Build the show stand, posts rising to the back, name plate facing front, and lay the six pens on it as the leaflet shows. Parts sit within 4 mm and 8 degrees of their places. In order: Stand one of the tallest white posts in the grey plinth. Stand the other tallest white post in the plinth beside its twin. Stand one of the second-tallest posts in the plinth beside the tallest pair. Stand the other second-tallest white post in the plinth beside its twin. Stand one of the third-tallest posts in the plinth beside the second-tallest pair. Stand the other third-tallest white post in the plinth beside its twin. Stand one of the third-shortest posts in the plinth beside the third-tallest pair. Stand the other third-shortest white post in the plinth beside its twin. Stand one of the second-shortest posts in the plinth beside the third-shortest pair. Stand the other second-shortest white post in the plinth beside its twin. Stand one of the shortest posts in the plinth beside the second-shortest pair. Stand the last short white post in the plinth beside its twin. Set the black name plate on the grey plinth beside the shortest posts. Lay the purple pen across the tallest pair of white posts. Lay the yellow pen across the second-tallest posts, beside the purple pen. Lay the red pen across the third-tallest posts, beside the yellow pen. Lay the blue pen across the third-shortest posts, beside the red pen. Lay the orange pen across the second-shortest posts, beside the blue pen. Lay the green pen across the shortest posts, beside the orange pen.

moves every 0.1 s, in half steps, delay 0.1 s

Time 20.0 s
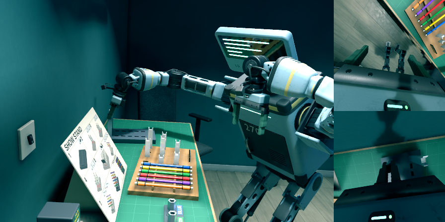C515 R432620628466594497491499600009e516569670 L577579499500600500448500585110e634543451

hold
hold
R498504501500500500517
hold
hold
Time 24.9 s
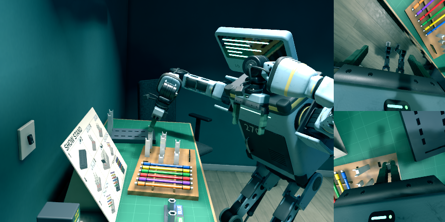C515 R488619598466594503506499600009e518566672 L576579499500600500448500585110e634543451

R486448515
R471450529
R452460549500496500500
R437470566500494500500
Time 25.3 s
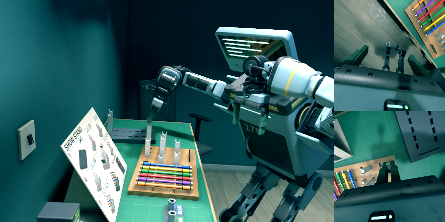C515 R483610602466594503505499600009e521564677 L576579499500600500448500585110e634543451

R428482575500494500500
R428490575500492500500
R428496575501492502500
R428500575501494502500
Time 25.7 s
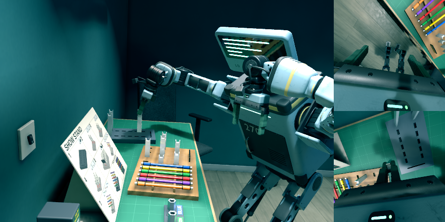C515 R468607618466594500500500600009e526568684 L576579499500600500448500585110e634543451

R428506575501494502500e510506513
R427510573500492500500e508502509
R427514573500492500500
R431520571501492502500
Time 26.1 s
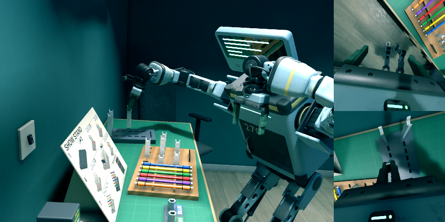C515 R453608634467594499494499600009e528569686 L576579499500600500448500585110e634543451

R438524565501494502500
R447530555501496502500
R463532536
R479530519
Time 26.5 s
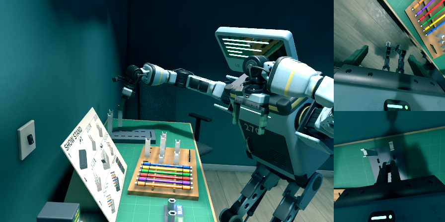C515 R441614648466594498490499600009e527571685 L576579499500600500448500585110e634543451

R491518508
hold
hold
hold
